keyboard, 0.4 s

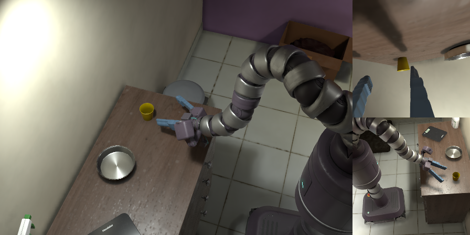R -93 1330 931, -78 46 42, -47 0 -88, 116. Camera 1409, -2 81 58, 100 2 0

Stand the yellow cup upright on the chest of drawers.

> a4 f3
